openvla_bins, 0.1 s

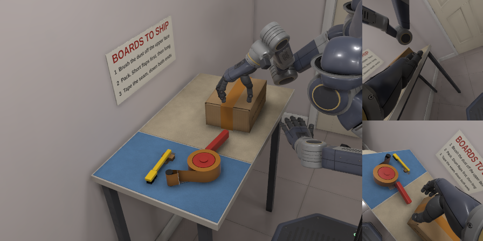R 181 -74 1137, 9 82 57, -98 -3 19, 68, tips 17 2 124, 20 85 126, 4 86 126, -13 86 122, -29 87 109. L 402 91 1164, 11 48 87, -2 88 -48, 29, tips 56 -104 74, 27 -143 97, 4 -153 102, -17 -145 98, -40 -123 85. Base. Camera 788, -9 -82 -57

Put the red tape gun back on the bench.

137 117 139 127 123 125 180 128 128 128 128 128 128 128 128 128 128 128 128 128 128 128 128 128 128 128 128 128 77 128 128 128 128 128 128 128 128 128 128 128 128 128 128 128 128 128 128
